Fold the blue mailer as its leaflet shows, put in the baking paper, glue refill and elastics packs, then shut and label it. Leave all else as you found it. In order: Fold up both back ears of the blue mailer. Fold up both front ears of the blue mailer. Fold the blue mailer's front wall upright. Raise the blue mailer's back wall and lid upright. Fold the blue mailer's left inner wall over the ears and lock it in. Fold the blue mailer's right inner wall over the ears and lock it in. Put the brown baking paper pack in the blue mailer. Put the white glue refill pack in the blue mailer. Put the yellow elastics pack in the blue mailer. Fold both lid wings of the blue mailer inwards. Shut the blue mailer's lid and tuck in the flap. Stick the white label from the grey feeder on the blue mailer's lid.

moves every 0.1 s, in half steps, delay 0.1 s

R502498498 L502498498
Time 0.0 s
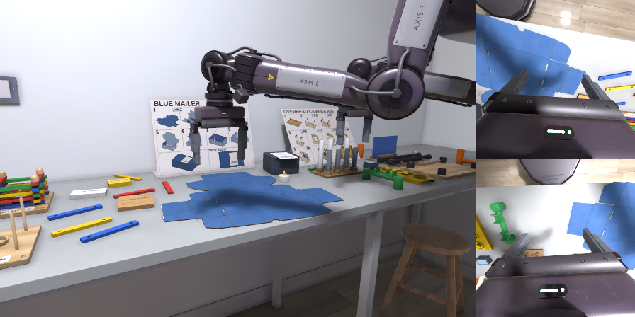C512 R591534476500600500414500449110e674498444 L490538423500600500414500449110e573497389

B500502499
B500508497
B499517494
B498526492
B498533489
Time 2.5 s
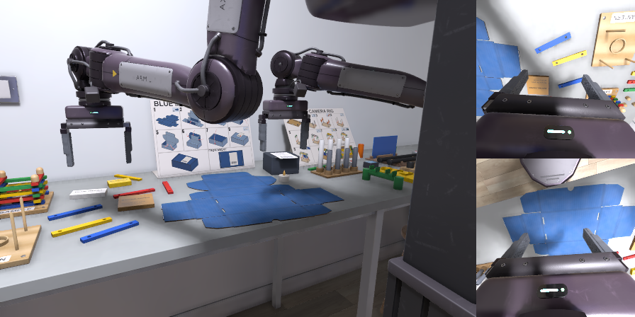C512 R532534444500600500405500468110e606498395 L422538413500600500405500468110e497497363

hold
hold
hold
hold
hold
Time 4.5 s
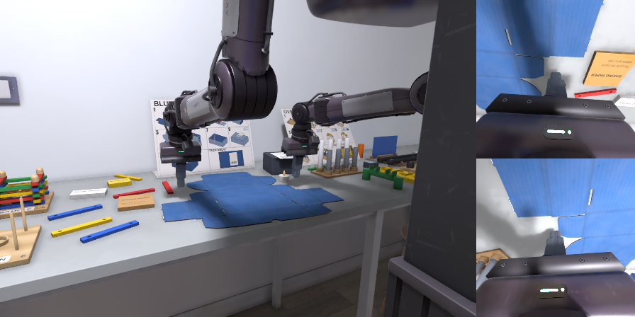C512 R550567490494598519405500469000e607496408 L460567460494598519405500469000e503497369

R503520505 L507522504
hold
hold
hold
hold
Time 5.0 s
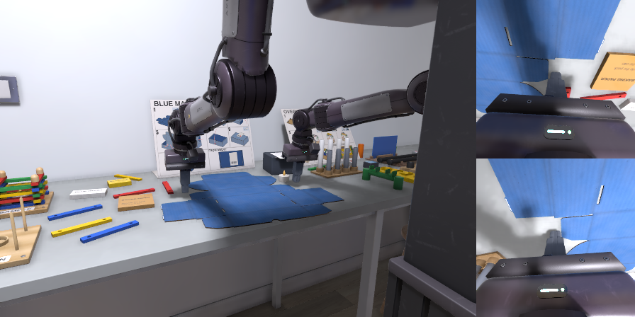C512 R551570491494598520405500469000e607496409 L461570461493598520405500468000e503496370

hold
hold
L502496498
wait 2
R502498498
hold
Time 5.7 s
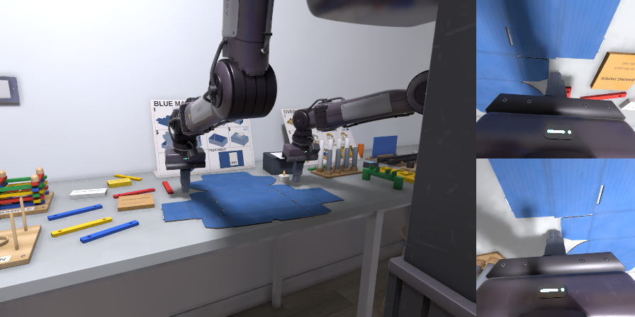C512 R551570491494598520405500469000e607496409 L461570461494598520405500468000e503496370

Le490500500
Le473500494
Le461498489
Le457496492
Le454494496
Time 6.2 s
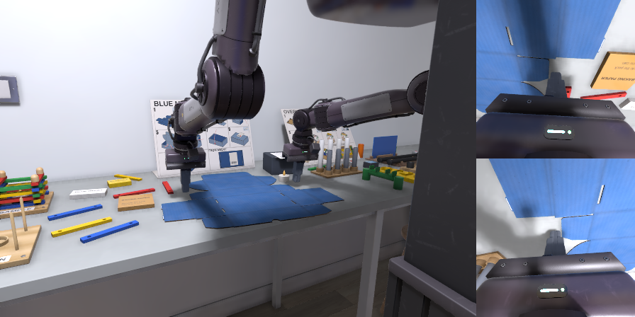C512 R551570491494598520405500469000e607496409 L461570461493598519405500468000e496496367

Le453492498
Le452490502
Le450486505
Le447482509
L500498498500500500500e446480511
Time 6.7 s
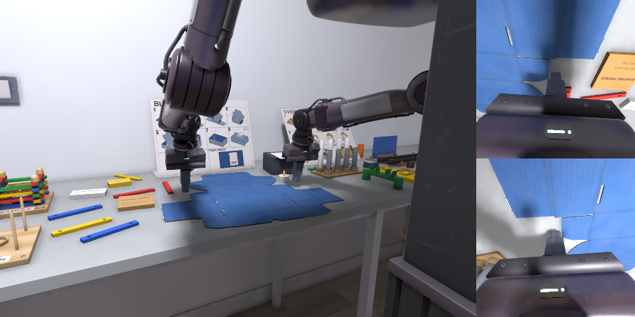C512 R551570491494598520405500469000e607496409 L461570461493598520405500469000e482493366

Le446476515
Le445472517
Le447468519
L502498500e448466521
Le463474518
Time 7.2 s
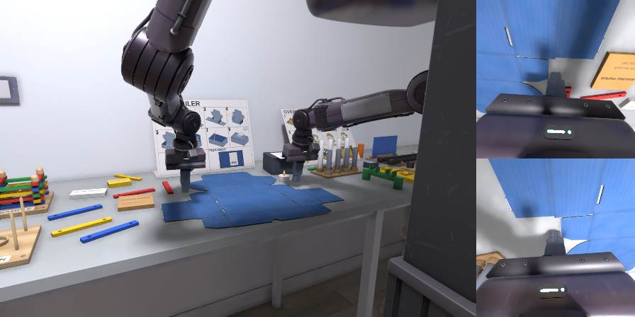C512 R551570491494598520405500469000e607496409 L461570461493598520405500469000e467486370

L500498498
hold
hold
hold
Re506496511
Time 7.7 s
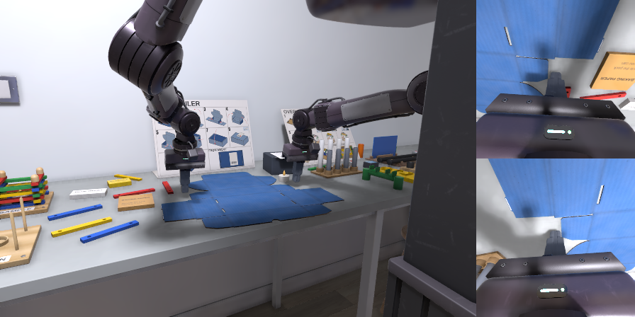C512 R551570491494598520405500469000e607496409 L460570461493598519405500468000e465484370

Re518494522
Re524492532
Re523488536
Re522486540 L502496498
Re521484544
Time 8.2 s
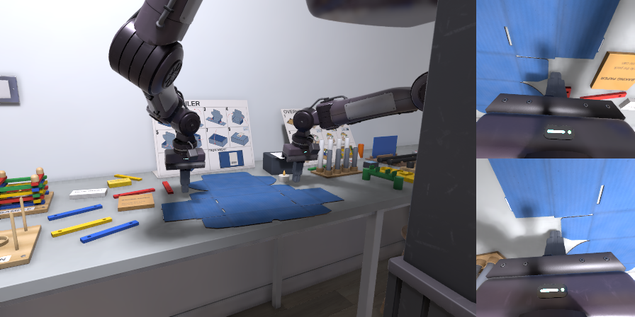C512 R550570491494598520405500469000e614494417 L461570461493598520405500468000e465484370

Re519480545
R500498498500500502500e516476547
Re514474548
R502498498e509472551
Re507468553 L502498498
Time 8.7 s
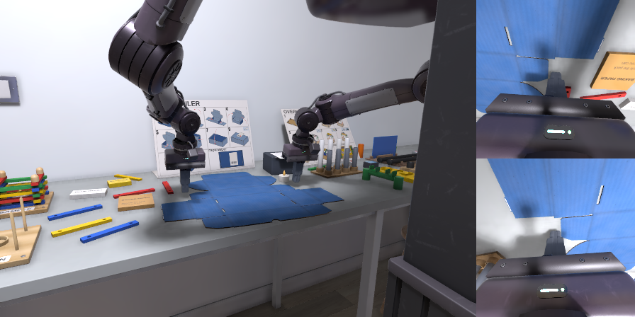C512 R550570491493598520405500468000e619487429 L461570461493598520405500468000e465484370

Re505464552
Re501462549
Re497462549
Re494460548
Re492458545
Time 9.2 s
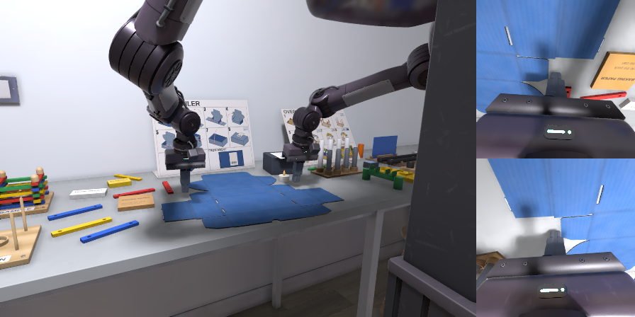C512 R550570491493598520405500469000e621477442 L461570461493598519405500468000e465484370

Re489456543
R502498498e487468530
Re491486514
hold
hold
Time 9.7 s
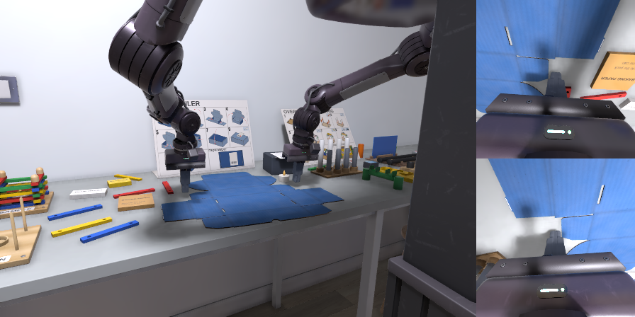C512 R551570491493598520405500469000e620471448 L461570461493598520405500468000e465484370

hold
R503512497 L505510497
R503524495500498500500 L507522495
R503522495 L505522495
R502514498 L503514497
R502510498 L502508498
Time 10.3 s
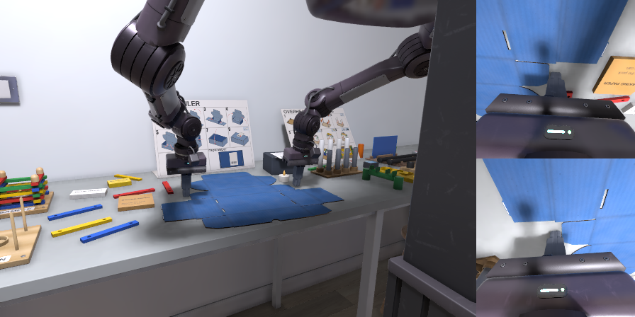C512 R551574491493598520405500468000e618472447 L461574461493598519405500468000e466485371

R501506496 L504506501
R493502494 L510502502
R487502493 L518500504
R485500493 L516500503
L508498502
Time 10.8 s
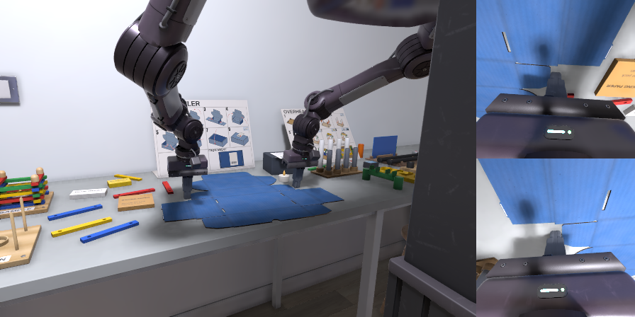C512 R550575490494598520405500468000e617473447 L463575461493598519405500468000e467485372

R491494496 L504492501
R491486496 L504486501
R491478494499500504500 L508478500503500497500
R491474494499500506500 L511474498503500495500
R488470491498500508500 L516472502504500493500
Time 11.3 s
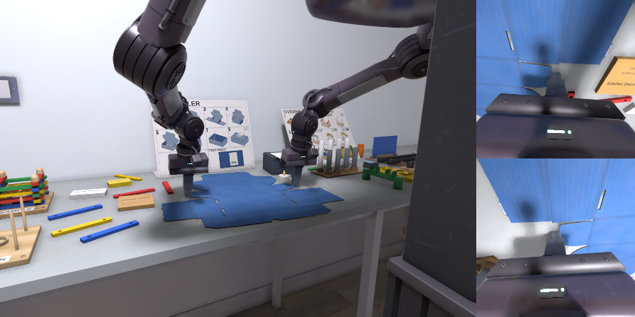C512 R549572490494598520405500468000e618472448 L463572461494598520405500468000e466485370

R483468492495500511500 L520472504504500491500
R475470490495498513500 L525470506505502489500
R470470489495498515500 L531470509505502487500
R460472485495500515500 L541474511505500485500
R453476481497500516500 L548478515505500485500
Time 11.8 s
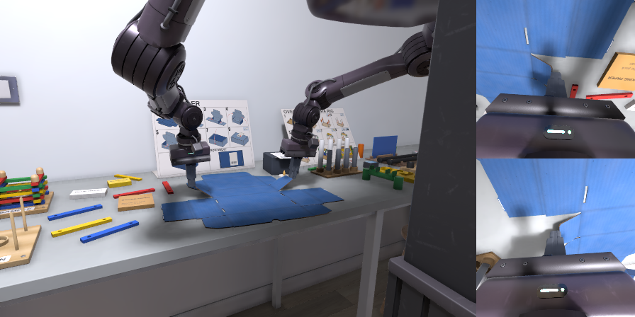C512 R545564489485597516406491468000e621471448 L467564463502597523406509468000e467486369

R449486481497500514500 L552488516503500486500
R454490484495500511500e479500503 L546490514503500488500
R455496482496500507500 L546494512504500493500
R457500482499500506500 L546500512503500495500
R461506483 L544508512
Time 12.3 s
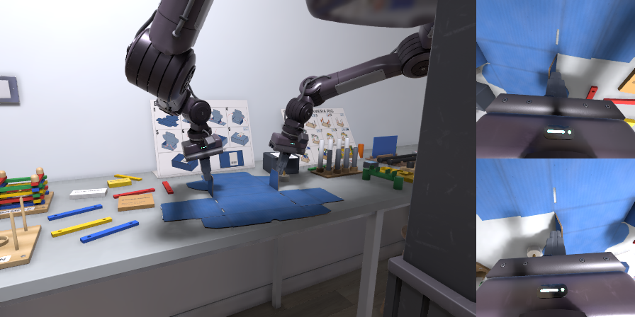C512 R532562484475596513407480469000e616472448 L480562467512596526407520469000e472488372

R464512486 L541514511
R466520488 L537520510
R470528489 L531526507
R477530491 L525530506
R486530491 L518530504
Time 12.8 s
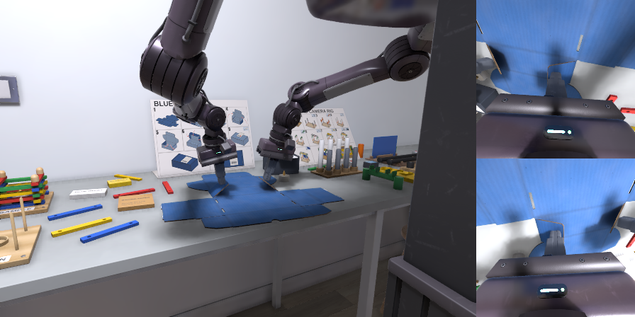C512 R522568481475596513407480469000e606475445 L490568470513596526407521469000e476489375

R493522494 L510520502
R499512496 L506510499
R500504498 L504504499
R502496498 L503498497
R508474500 L497476495
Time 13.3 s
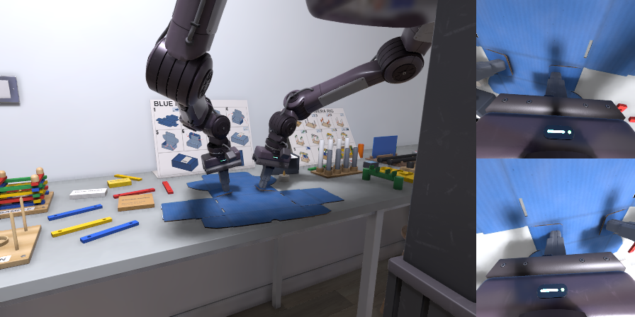C512 R521572480474596513407480469000e604475444 L492572471513596526407521469000e477489375

R514454501 L490454492500500502500
R526440495503500497500e533484518 L484440480499500506500e484494488
R537440480504500493500e540484515 L484440462496500507500
R552462448502500490500 L489462430496500507500
R565488420502500492500 L496488399498500508500
